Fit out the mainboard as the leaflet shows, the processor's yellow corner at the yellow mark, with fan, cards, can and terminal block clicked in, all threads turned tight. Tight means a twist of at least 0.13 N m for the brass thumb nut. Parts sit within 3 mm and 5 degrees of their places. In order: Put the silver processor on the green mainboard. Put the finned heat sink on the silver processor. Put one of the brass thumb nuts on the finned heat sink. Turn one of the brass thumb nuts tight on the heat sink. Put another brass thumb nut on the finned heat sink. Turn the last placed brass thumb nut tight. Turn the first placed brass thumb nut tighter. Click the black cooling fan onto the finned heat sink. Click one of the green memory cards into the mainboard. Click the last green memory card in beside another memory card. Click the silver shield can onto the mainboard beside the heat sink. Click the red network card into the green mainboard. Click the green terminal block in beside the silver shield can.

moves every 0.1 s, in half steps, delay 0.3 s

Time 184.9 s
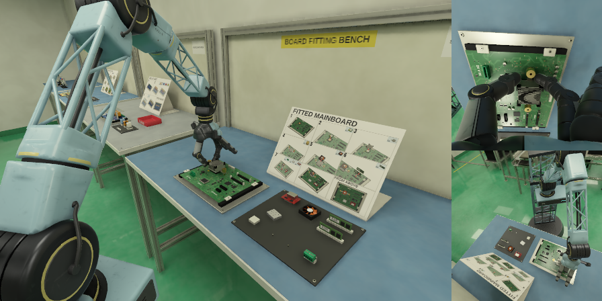C525 R480619490500600500577500564023t500476675i530625657m500522678r470623658e445484401

R481502534t500507499
R467500500t500509498
R452500465t500510498
R469498457t500505499
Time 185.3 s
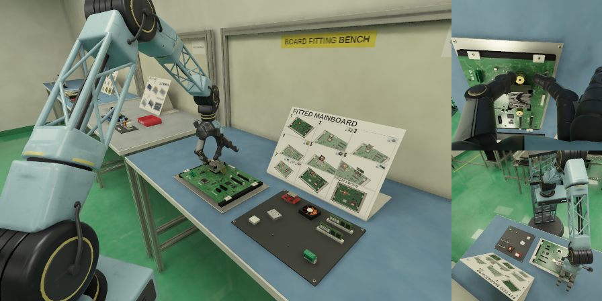C525 R478620495500600500577500564030t500469677i530625657m500522678r470623658e444487404

R504498471t500501500
R524502475t500498500
R523500474m500493499
R533500500m500492498
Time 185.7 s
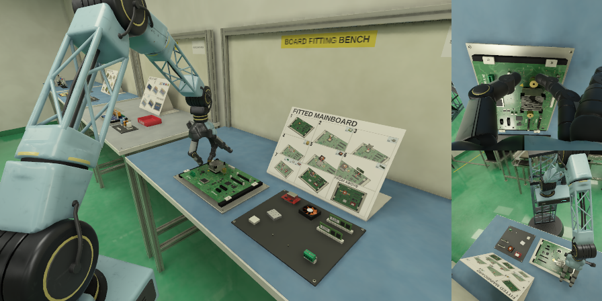C525 R473620490500600500577499564028t500477675i530625657m500528679r470623658e441483400

R548502531m500491498
R530502539m500496499
R496500529m500501500
R481498531t500505499
